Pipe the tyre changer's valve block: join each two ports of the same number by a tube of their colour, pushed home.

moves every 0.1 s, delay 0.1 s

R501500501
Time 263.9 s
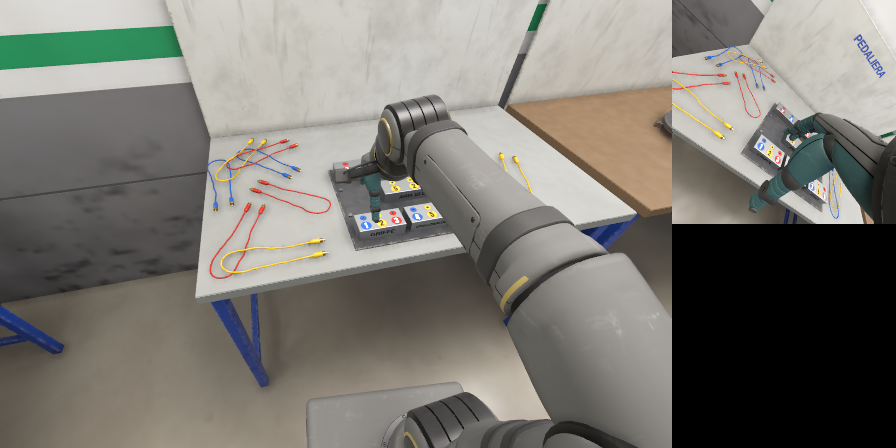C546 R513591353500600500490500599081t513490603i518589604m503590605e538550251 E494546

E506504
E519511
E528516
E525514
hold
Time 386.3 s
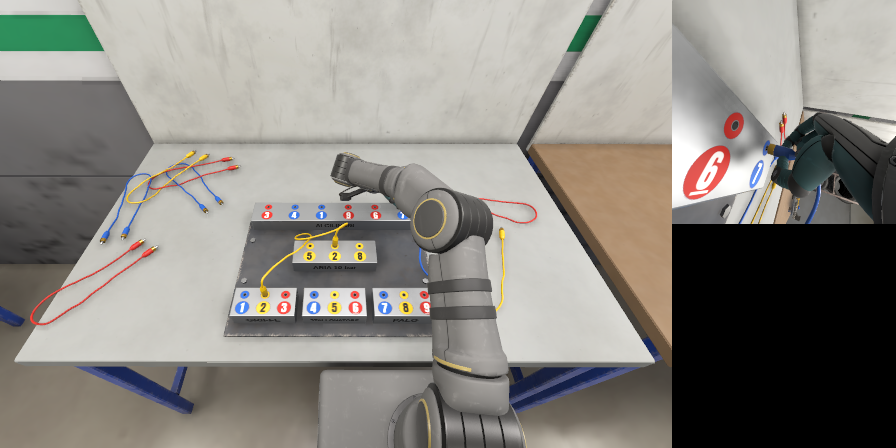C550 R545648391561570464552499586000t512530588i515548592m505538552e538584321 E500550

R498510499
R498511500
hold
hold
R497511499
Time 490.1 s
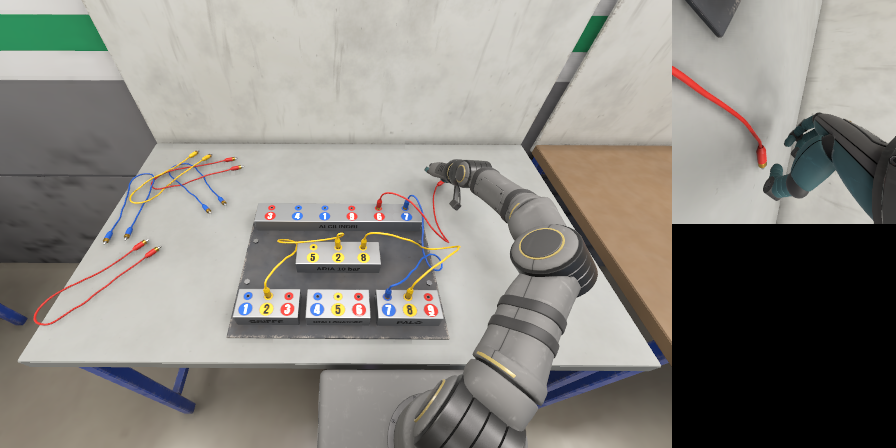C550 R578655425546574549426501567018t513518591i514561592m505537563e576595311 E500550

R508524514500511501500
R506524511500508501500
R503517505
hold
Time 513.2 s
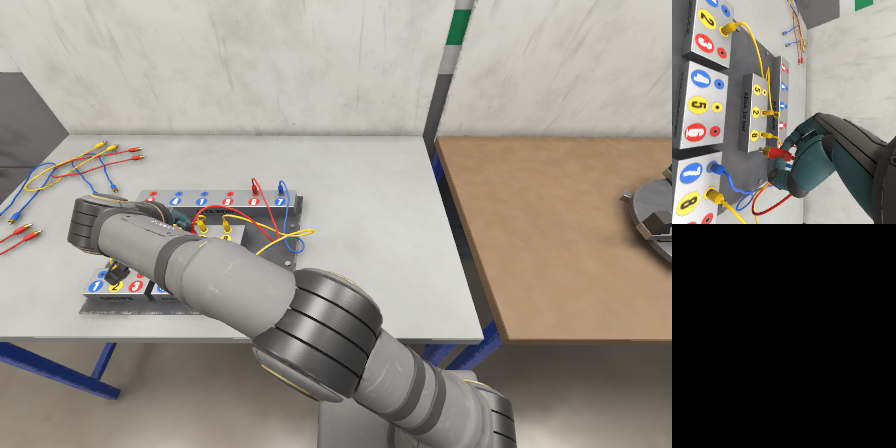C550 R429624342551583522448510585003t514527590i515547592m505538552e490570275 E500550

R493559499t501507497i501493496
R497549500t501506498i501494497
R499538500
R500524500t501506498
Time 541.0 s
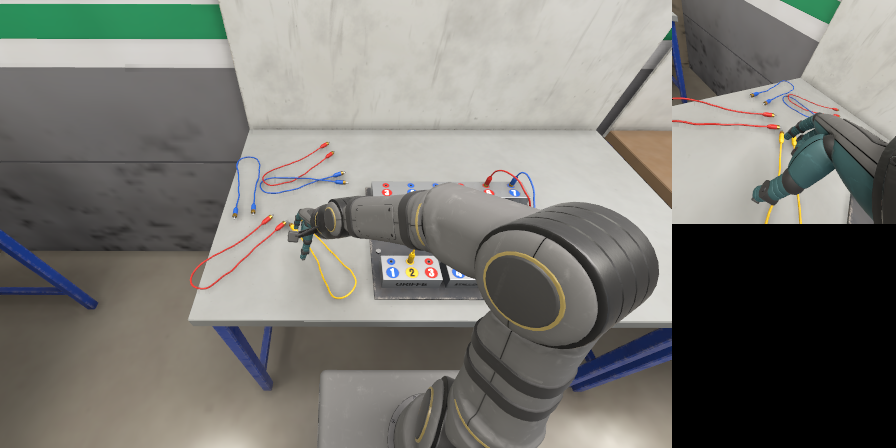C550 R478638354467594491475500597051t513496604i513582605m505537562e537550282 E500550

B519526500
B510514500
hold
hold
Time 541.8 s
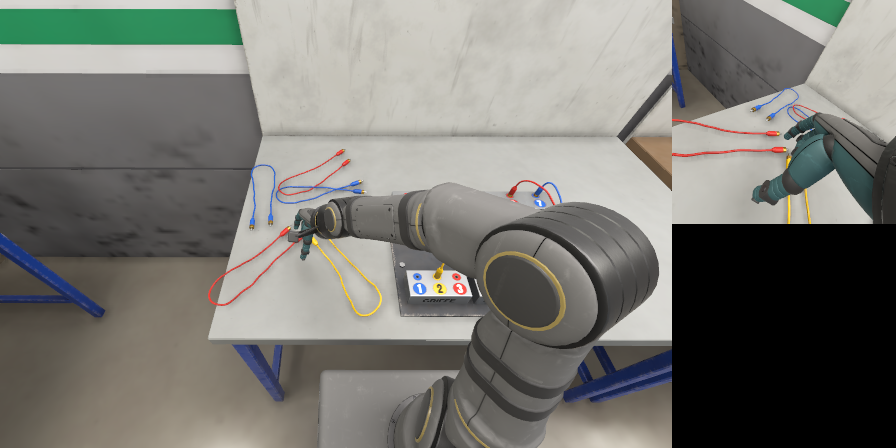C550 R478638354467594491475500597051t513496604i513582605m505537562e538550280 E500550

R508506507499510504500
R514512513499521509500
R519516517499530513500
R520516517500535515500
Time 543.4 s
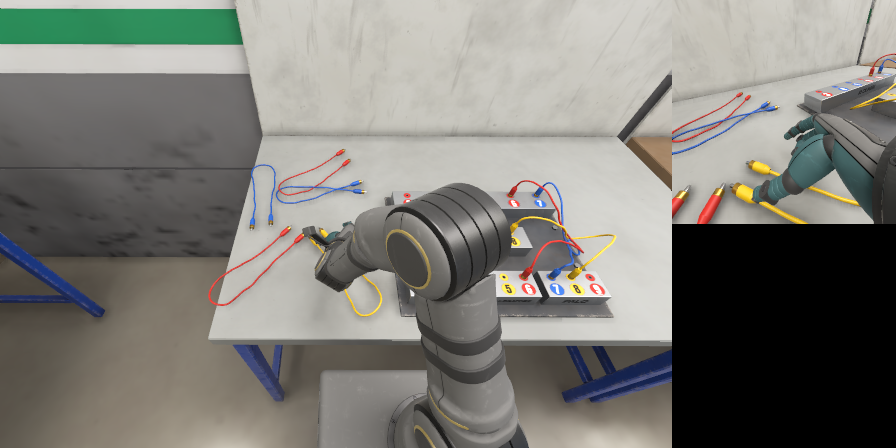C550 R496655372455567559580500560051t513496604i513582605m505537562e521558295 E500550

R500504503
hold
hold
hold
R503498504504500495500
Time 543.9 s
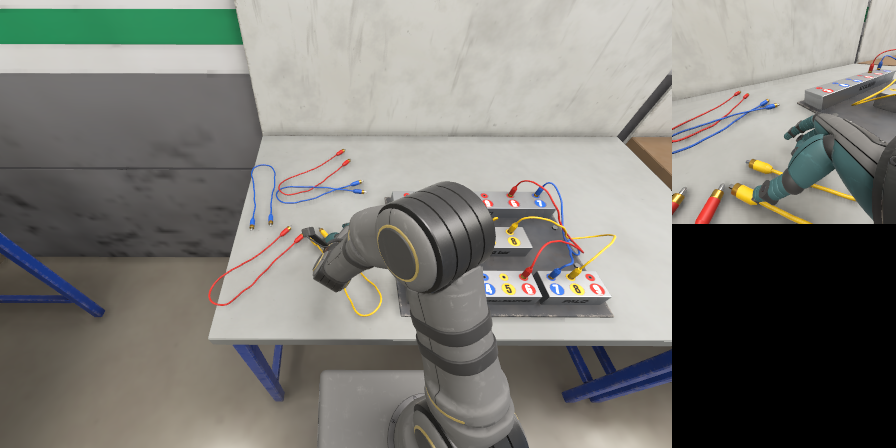C550 R496656373456567560580500560051t513496604i513582605m505537562e521559296 E500550

R505497507508501489500
R506499511511501485500
R505502512512501485500
R503508512509501489500
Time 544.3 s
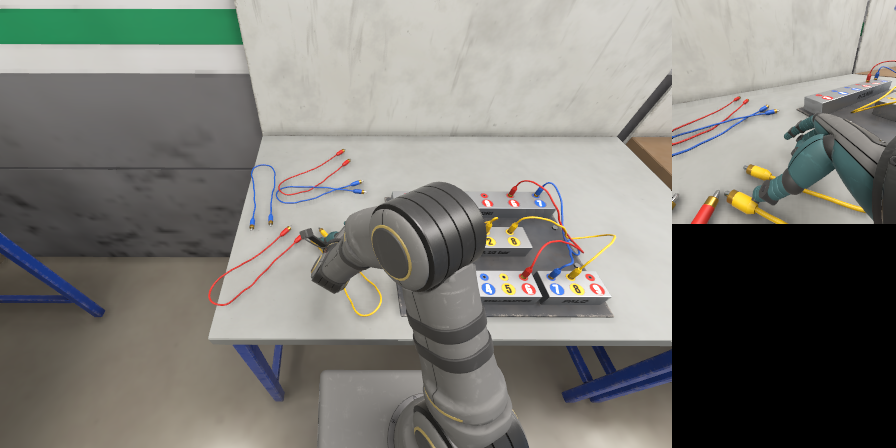C550 R497655374462567564580490559051t513496604i513582605m505537562e519561297 E500550

R501513510
R506511511
R513507513
R520502516
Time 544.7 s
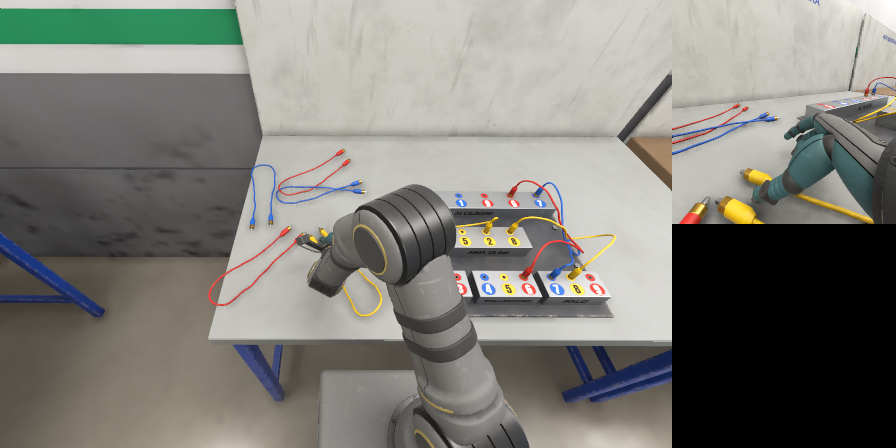C550 R498658378468565569579478557051t513496604i513582605m505537562e515566302 E500550

R522499515499500501500t500502499i500497498
R518492505496500505500t500506495i500491490
R511486494492500511500t499512489i500488487
R503488483489500514500t499512487i500490488
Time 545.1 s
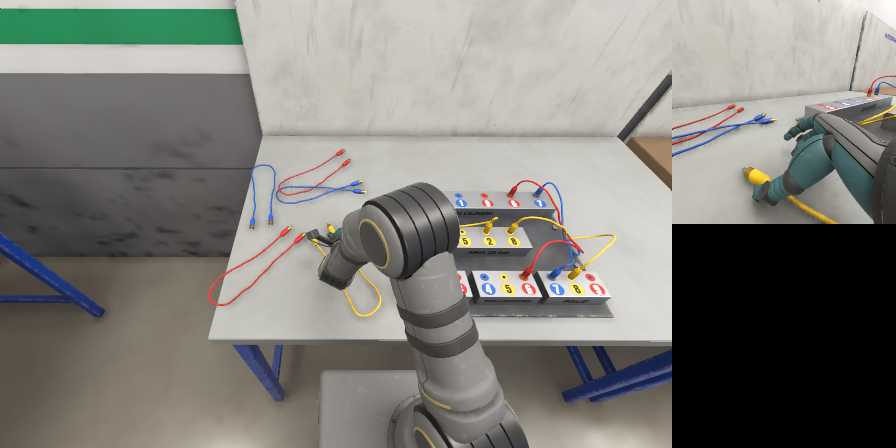C550 R503659382468565569579479557046t513499603i513578603m505537562e518566303 E500550

R497494479489500515500t500511490i501490494
R495500483492500511500t501510495i501491498
R497501490i500495500
Ri500497500
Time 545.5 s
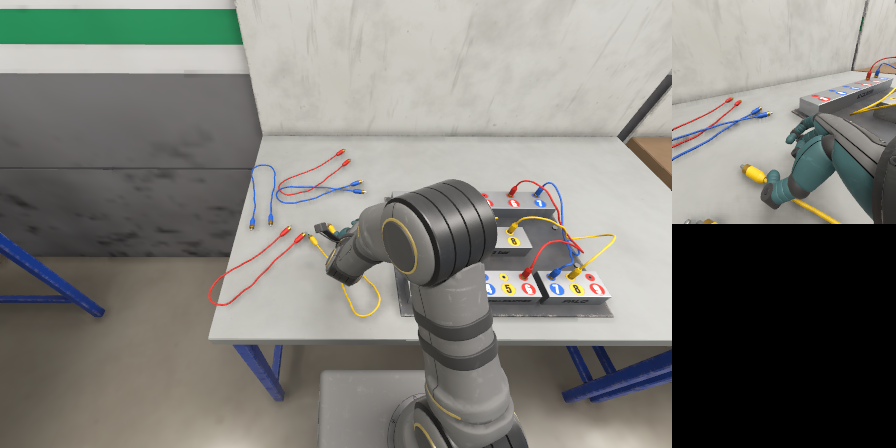C550 R503656377458567562581497558025t513513591i514564591m505537562e522560298 E500550

Rt500502500
hold
Rt500501500i500499500
Rt500499499i501497499
Rt500502499i501495499m500500498
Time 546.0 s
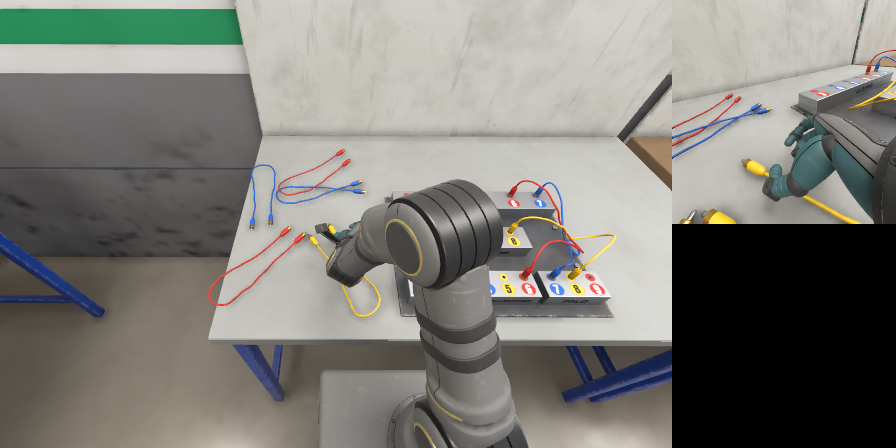C550 R503656375457567561581500558019t514518591i514561591m505537562e523559297 E500550

R500500501t500501500i500500501m500499500
R494504506500505500500i499502501m500500501
R488508512499510500500m500500501
R483513516499515501500t500499500
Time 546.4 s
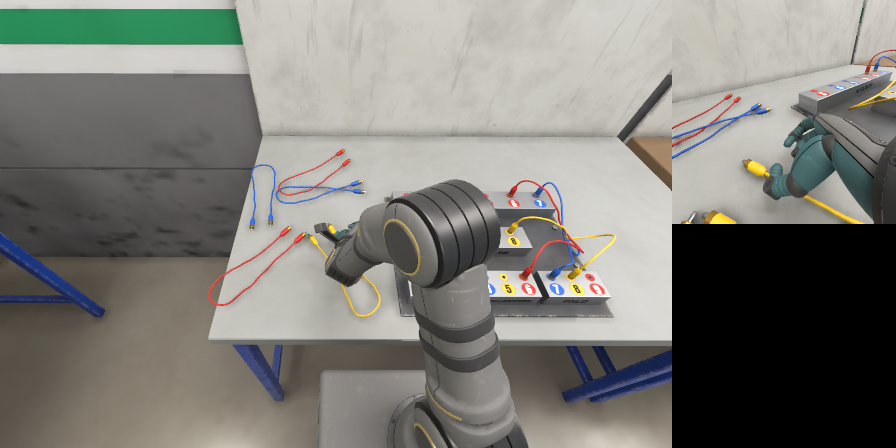C550 R502657376458567562582499557017t514519590i514560592m505537562e522560297 E500550

R483517516499516501500
R487519512
R493518507500507500500
R498513503
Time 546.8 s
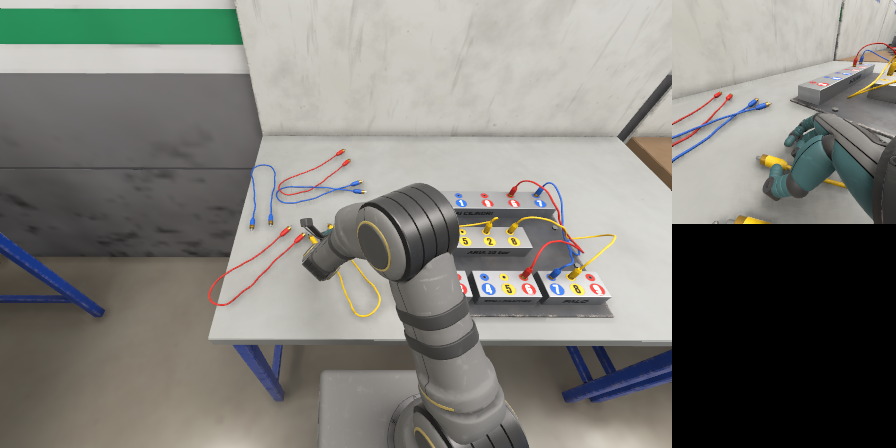C550 R497662381467567566590501544018t514518590i514561592m505537562e517566302 E500550

R500507501
hold
Rt500503500i500497500
Rt501505500i501495500
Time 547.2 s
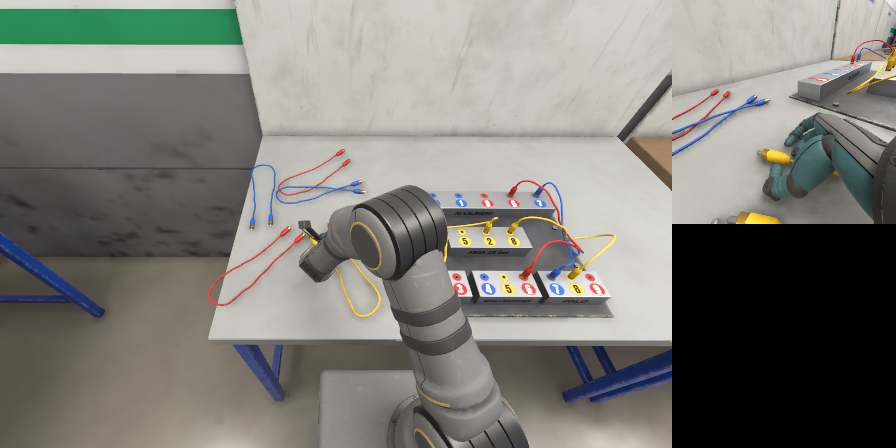C550 R497664382469567567591500542018t514518590i514560591m505537562e515569305 E500550

hold
Ri500495500
Ri500495500
Rt499502500
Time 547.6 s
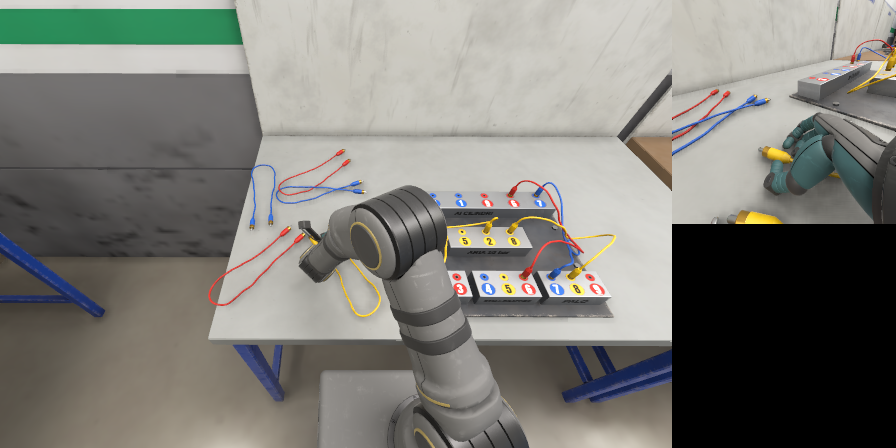C550 R497664381469567567591500542011t515523590i515555591m505537562e515569305 E500550

Rt500502500i501495500
Rt500503500i501495500
Rt500504500
Rt499502500i500495500
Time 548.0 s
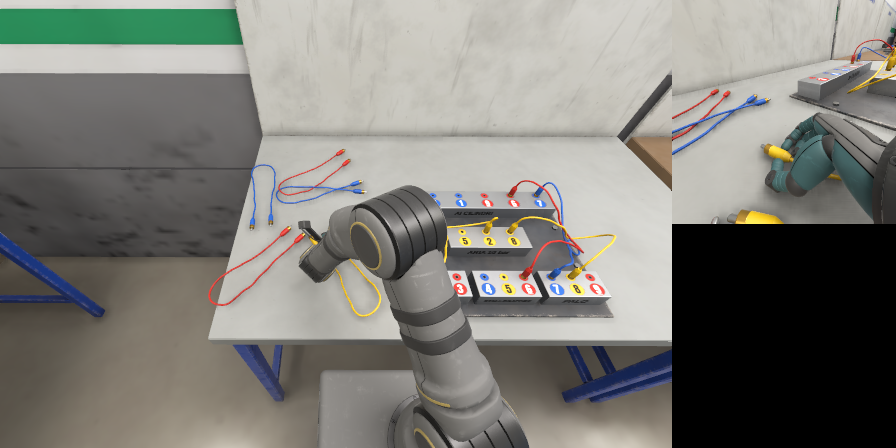C550 R497664381468567567591500542006t515525591i516549591m505537562e515569305 E500550

Rt499499500i499500500
Rt500504498i501496498m500500499
Rt501510495i502492495m500500497
Rt501513494i502489494
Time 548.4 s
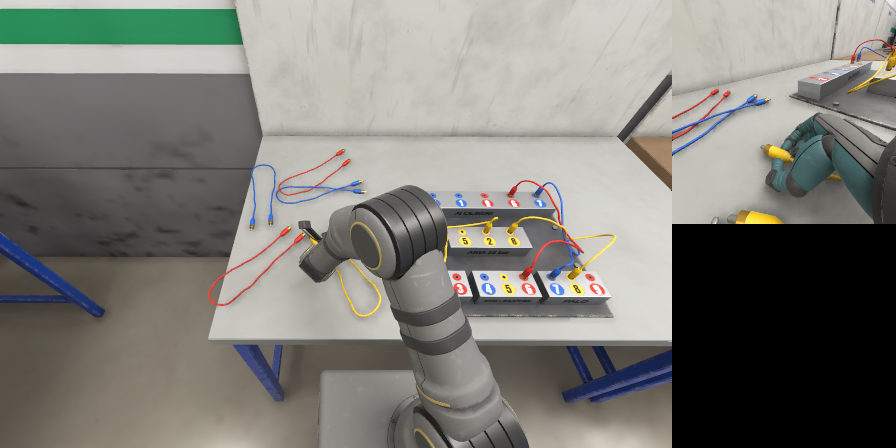C550 R497664381468567567591500542005t515525590i516548591m505537562e515569305 E500550

R501498500t500510496i501491495
R501490500t500508497i500493496m500500497
R501479500i500492496
R501467501t500506498i501494498
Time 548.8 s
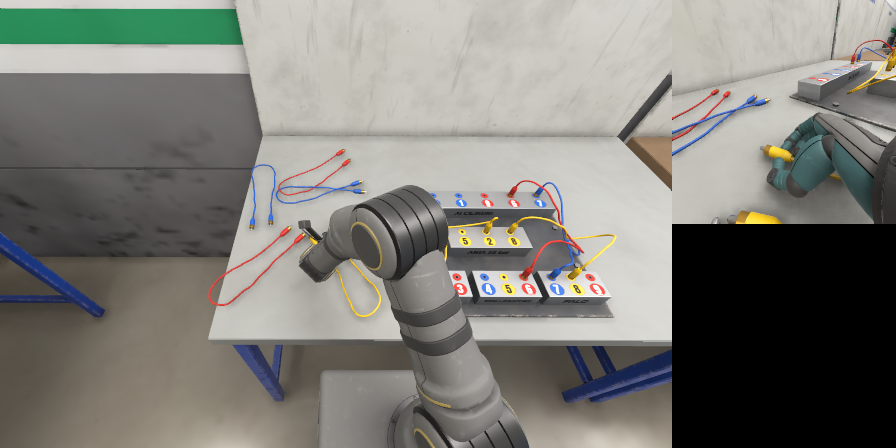C550 R497663381468567567591500542004t515526590i515547591m505538560e515568304 E500550

R501461500i501495498m500500497
R500468500
Ri501494497m500500497
hold
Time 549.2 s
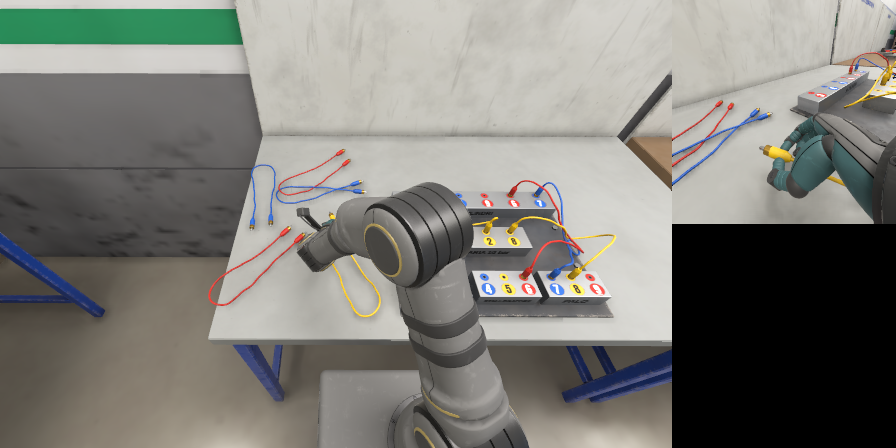C550 R497653381468567567591500542004t514526590i515547592m505538557e518562299 E500550

hold
Rm500500498
hold
R502497501
R506484500498500499500m500500498
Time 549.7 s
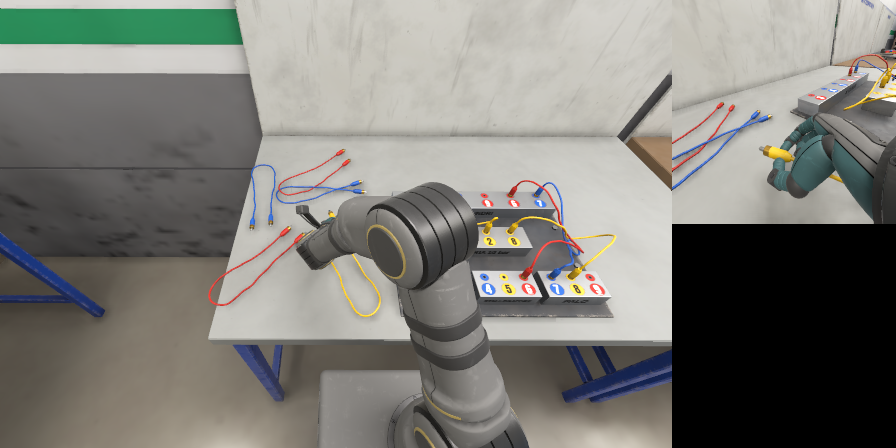C550 R497652381468567567591500542004t514526590i515547592m505538554e519561298 E500550

R512468499495500498500
R524449498489501495500
R536437497482502492500
R547430497475503489500
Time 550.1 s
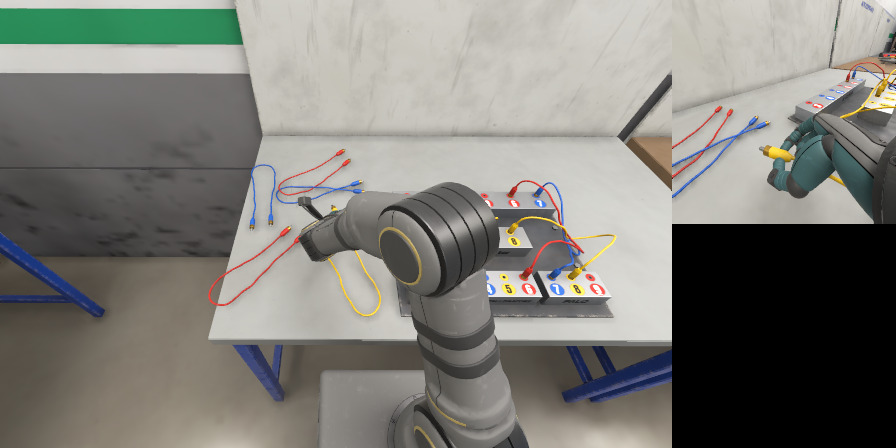C550 R500645381470570564591500542004t514526590i515547592m505538553e522557293 E500550

R552429496469502487500t501508497i501493496
R556434494465502487500t501509497i501492496
R559441493462501487500t502510496i502491495
R565453492461501488500t502511495i502490494
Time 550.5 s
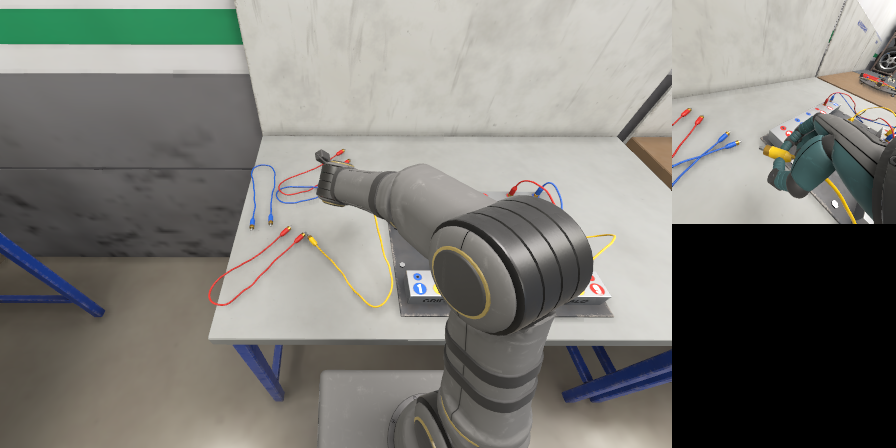C550 R515624380483589543592500538004t514526590i515547592m505538553e530551283 E500550

R569464492460501488500t502512495i503489494
R574477492460502488500t502512494i502488493
R578486492461503488500
R581495492461503489500
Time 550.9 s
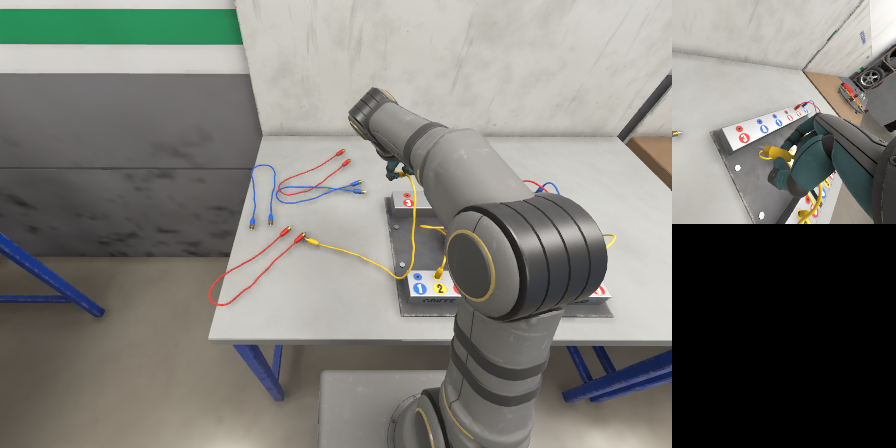C550 R539611375497600499594503535003t514527590i515547592m505538553e535553290 E500550

R583503492461503489500
R582516492462503490500
R577531492464504491500
R561550493468503492500
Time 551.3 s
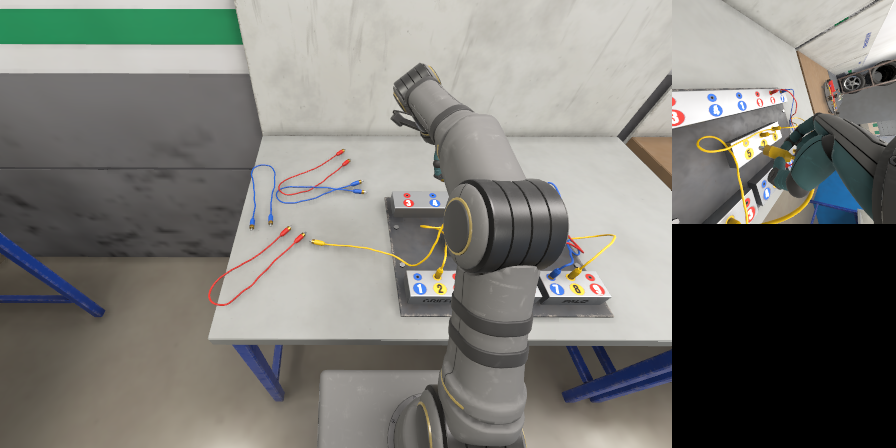C550 R565612372507591459595506530003t514527590i515547592m505538553e540563304 E500550

R542564496474503494500
R524569497482502496500t501508497i502492495
R513565499t501505498i501494497
R507554498
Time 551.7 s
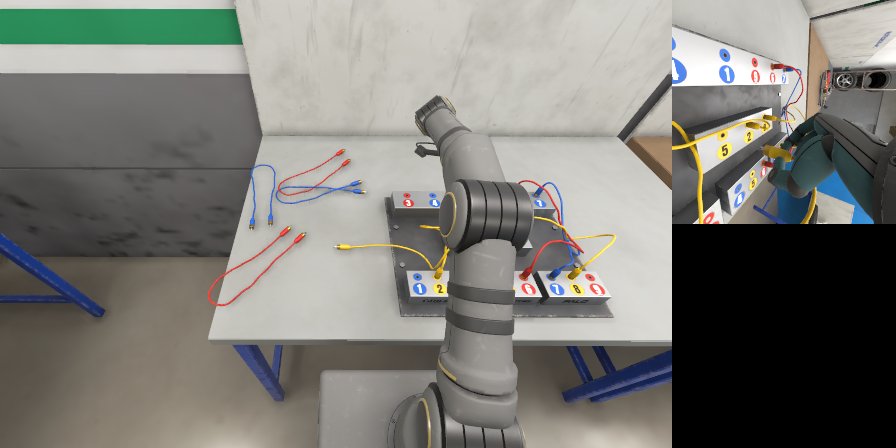C550 R577627369510577437596508525003t514527590i515547592m505538553e543573313 E500550

R504542499t501507497i501492496e498513509
R501527499t501509496i502491495e497507505
R500514500t500506498i501494497
hold
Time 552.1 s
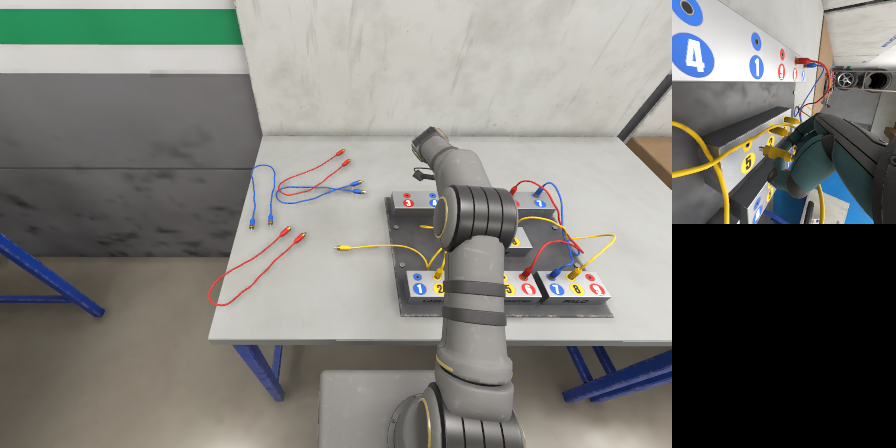C550 R579642369510575434597508524004t514526590i515547592m505538553e543578317 E500550

Rt501506498
hold
hold
R500501500499499497500
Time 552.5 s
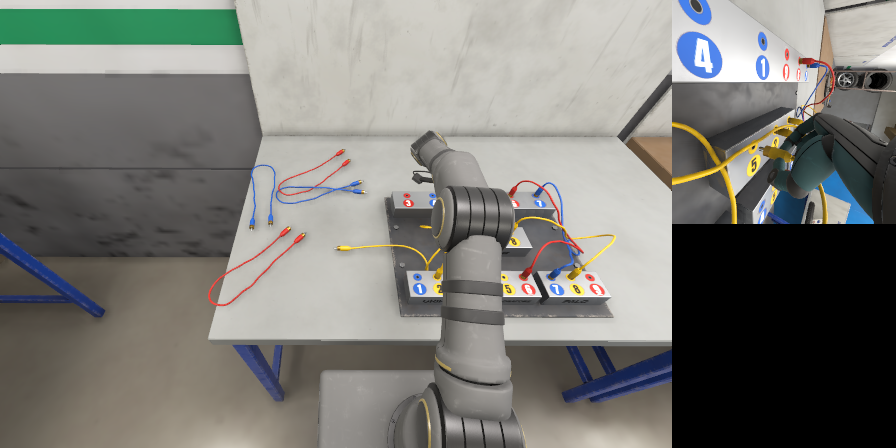C550 R579644369510575434597508524004t514526590i515547592m505538553e543579317 E500550

R500503500498499495500
R499505500497500493500
R499505500497500492500
R499504500
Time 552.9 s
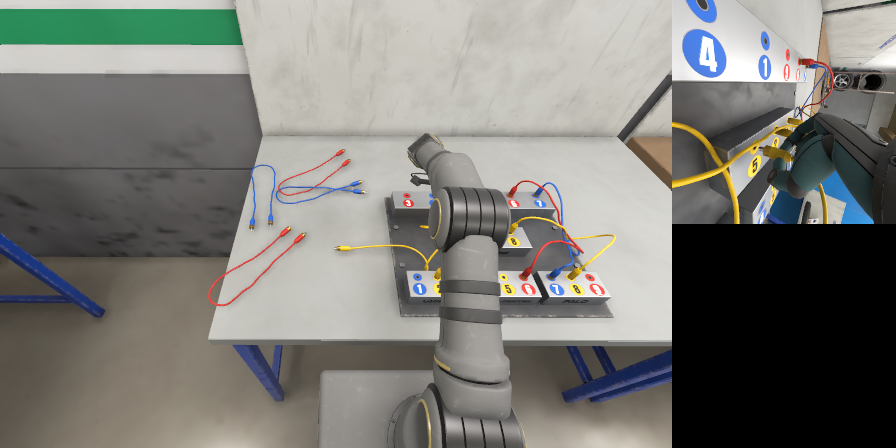C550 R579644369514573433597505525004t514526590i515547592m505538553e542580318 E500550

R500505500498500496500
R500504500
R500505499
R500505499
